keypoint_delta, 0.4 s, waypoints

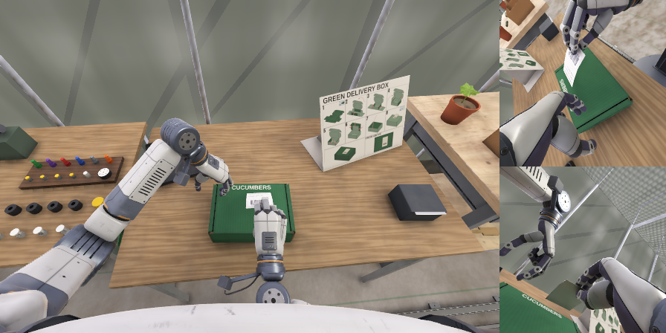R 32 534 271, 0 50 87, 0 -87 50, 0, tips 15 42 124, 24 53 125, 6 54 124, -10 42 56, -22 42 51. L -122 572 347, -30 95 -1, -95 -31 -4, 56, tips 15 -11 125, 24 -83 126, 6 -83 125, -10 -40 66, -22 -39 60. Base. Head 0 53. Camera 1523, 0 79 61, 100 0 0

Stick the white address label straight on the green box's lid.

R474505522500505498500497503t501511495i498493497m500495497r500500500l501500500 L500500500496499500504502501t500500500i500500500m500500501r500500500l500500500 B500500500
